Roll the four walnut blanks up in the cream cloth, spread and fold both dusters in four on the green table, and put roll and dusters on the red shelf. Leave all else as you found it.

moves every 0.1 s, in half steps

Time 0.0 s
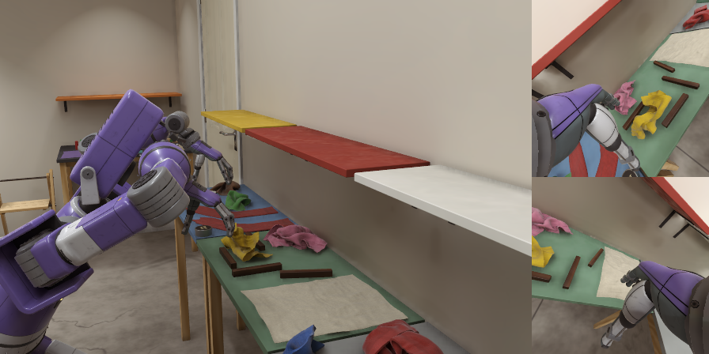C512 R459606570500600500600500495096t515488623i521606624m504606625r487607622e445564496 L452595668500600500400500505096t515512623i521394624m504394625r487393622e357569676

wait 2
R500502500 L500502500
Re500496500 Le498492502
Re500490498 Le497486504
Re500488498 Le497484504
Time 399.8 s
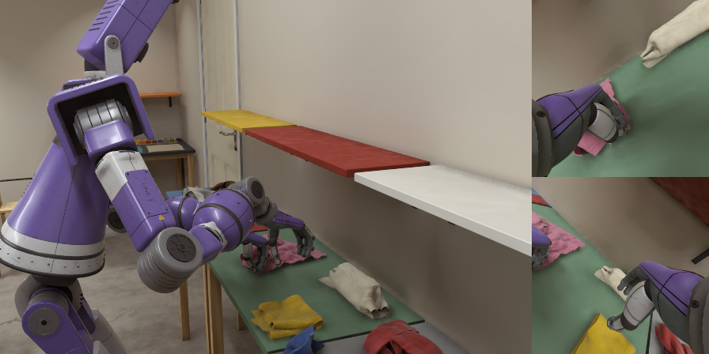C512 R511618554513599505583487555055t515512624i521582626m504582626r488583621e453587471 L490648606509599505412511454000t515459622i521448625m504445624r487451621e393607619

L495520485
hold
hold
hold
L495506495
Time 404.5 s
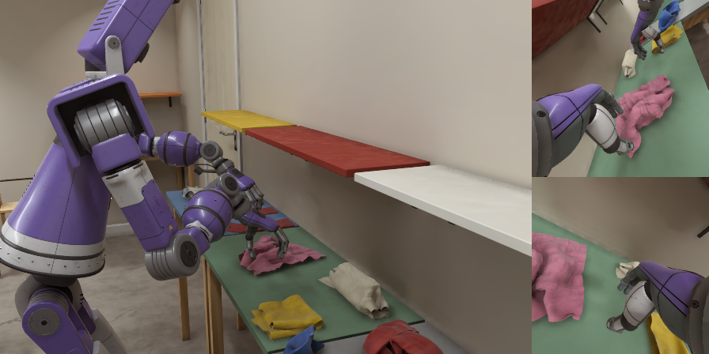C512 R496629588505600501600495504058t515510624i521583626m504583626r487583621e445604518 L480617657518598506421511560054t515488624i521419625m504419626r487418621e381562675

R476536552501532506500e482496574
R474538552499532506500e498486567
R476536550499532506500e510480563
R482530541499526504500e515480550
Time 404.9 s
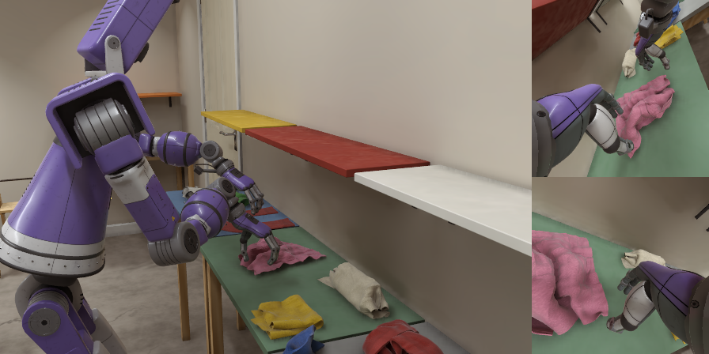C512 R490638600500600500598500478058t515510624i521583626m504583626r487583621e444601532 L480617657518598506421511560054t515488624i521419625m504419626r487418621e381562675

R487522528500520502500e514484535
R493510515e509490518
hold
hold
hold
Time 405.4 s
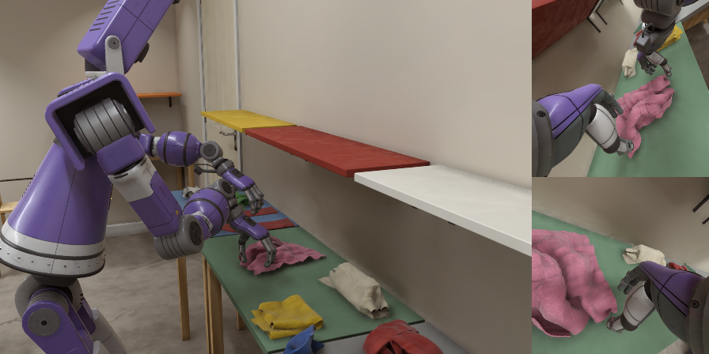C512 R489640603500600500596500472058t515510624i521583626m504583626r487583621e446599537 L480617657518598506421511560054t515488624i521419625m504419626r487418621e381562675

R500506498t500498500i500502500m500502500r500502500
R500512498e509498496
R503518496e514496492
R503522496e512496492
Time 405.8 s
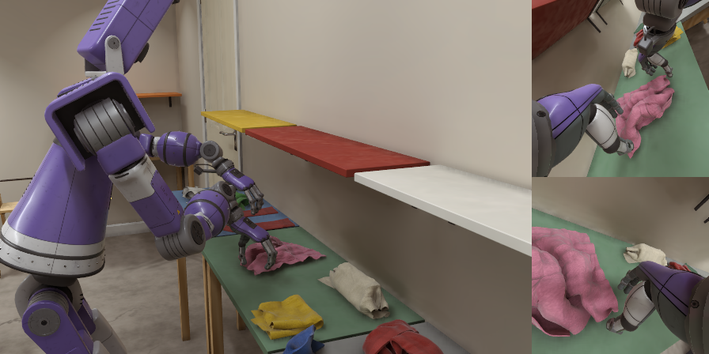C512 R489642603500600500596500472061t515509624i521585626m504585626r487585621e447599536 L480617657518598506421511560054t515488624i521419625m504419626r487418621e381562675

R503526496e509498494
R500524498e509498496
R500520498e509498498
R500514500e509496498
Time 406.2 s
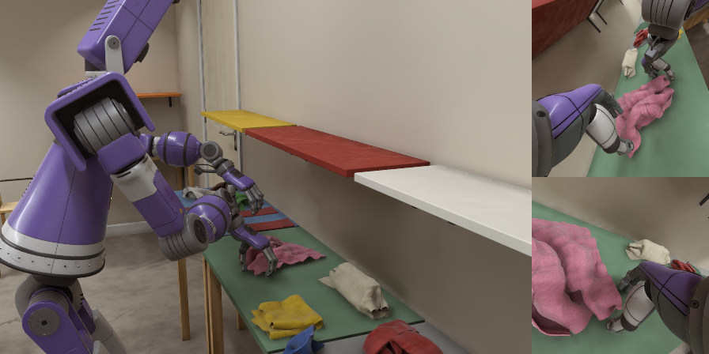C512 R490647602500600500596500472061t515509624i521585626m504585626r487585621e449598535 L480617657518598506421511560054t515488624i521419625m504419626r487418621e381562675

hold
hold
hold
R500502502t500506500i500495500m500494500r500494500
Rt500512500i500489500m500488500r500488500e510496500
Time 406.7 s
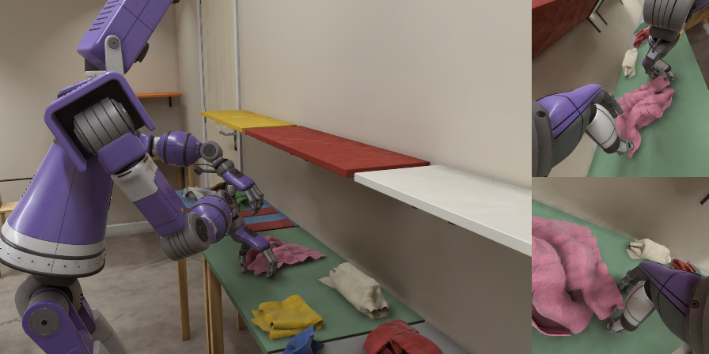C512 R490648602500600500596500472059t515510624i521584626m504585625r487584621e450598535 L480617657518598506421511560054t515488624i521419625m504419626r487418621e381562675

Rt500513500i500488500m500488500r500488500
Rt500511500i500488500m500488500r500488500e514492499
R500502502t500509500i500494500r500496500
Rt500504500i500494500m500494500r500496500e514492501
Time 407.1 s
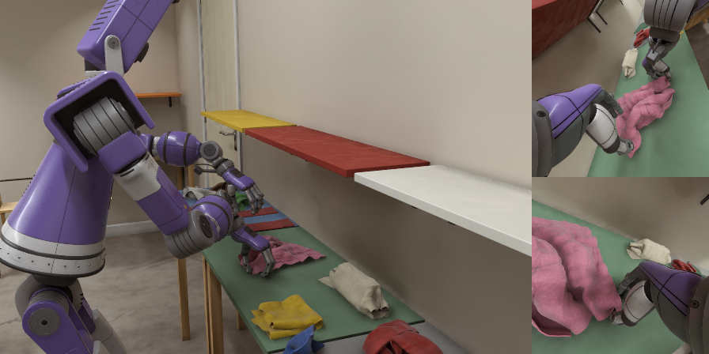C512 R490648603500600500596500472031t515524624i521570626m504570626r487570621e452596535 L480617657518598506421511560054t515488624i521419625m504419626r487418621e381562675

R499502504t500503500i500495500m500495500r500496500
Rt500499500i500498500m500499500r500495500e514492503
R500502502500500500500t500505499i500496499m500498499r500494500
R500502502t501510498i500493498m500497499r500495500e514492503
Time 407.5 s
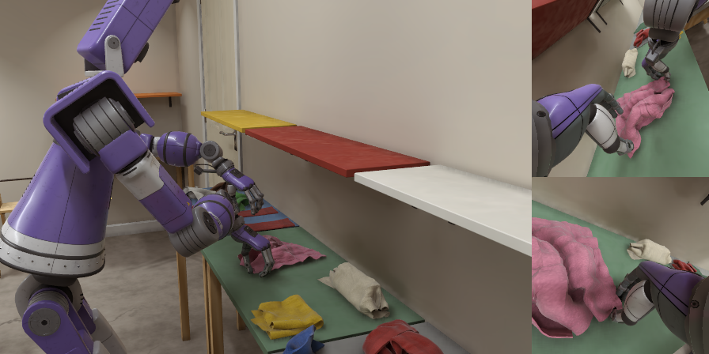C512 R490648603500600500596500472027t515525624i521568626m504567625r487566621e455595535 L480617657518598506421511560054t515488624i521419625m504419626r487418621e381562675

R500502502t501512497i500492498e514492503
Rm500497499r500498500e514492503
R502500500r500498500
R500500502500500498500t500500501m500499500e509492504
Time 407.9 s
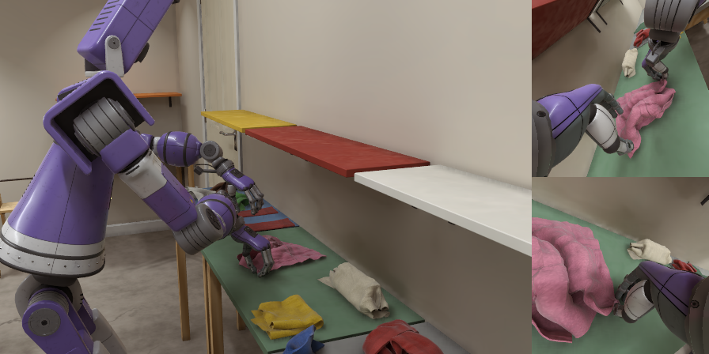C512 R490648603500600500596500472009t516537621i521560624m504563624r487561621e457593535 L480617657518598506421511560054t515488624i521419625m504419626r487418621e381562675

Rt500497502i500501501
Rt499496502r500498500
hold
R500500500m500499501r500498500
Rt500498501r500498500
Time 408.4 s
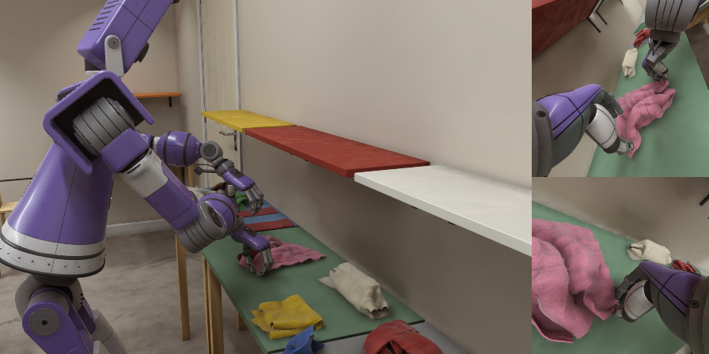C512 R490648604501600500596499472012t515534623i521561625m504562625r487558621e458593536 L480617657518598506421511560054t515488624i521419625m504419626r487418621e381562675

Rt500497500
R501500504t500498501
R502502509r500499500e508492512
R502500511e512488512
R502502509e510488512
